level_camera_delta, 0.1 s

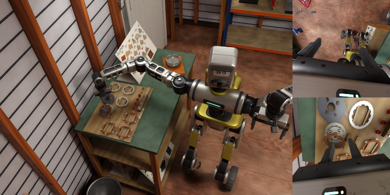R -409 1408 1253, 7 100 3, 99 -7 14, 40. L 418 1061 698, 0 100 0, -88 0 48, 110. Base. Camera 1527, -7 75 66, 100 10 0

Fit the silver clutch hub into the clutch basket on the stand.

R478516481507508491535 L500500500 B500500500
